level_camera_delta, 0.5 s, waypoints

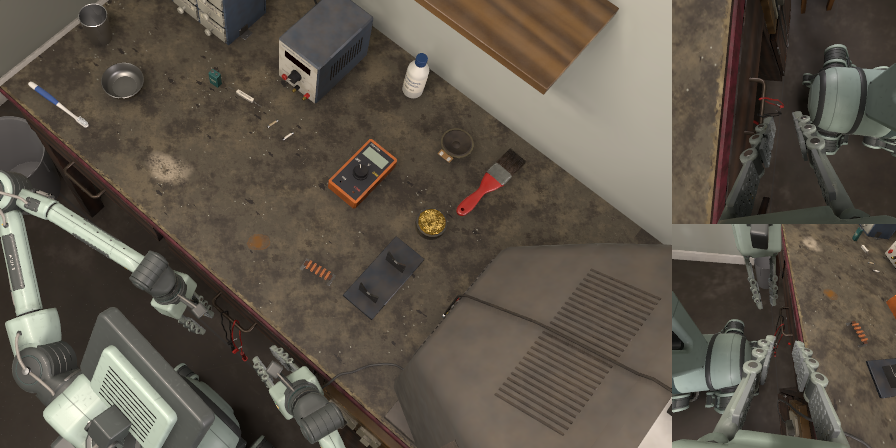R -30 1519 315, -40 70 59, 83 0 56, 28. L -181 1631 424, 32 94 -14, -39 0 -92, 28. Camera 2394, 6 93 37, 100 -7 0

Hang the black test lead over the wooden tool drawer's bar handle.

R500500500499500499500 L445433557489503475500
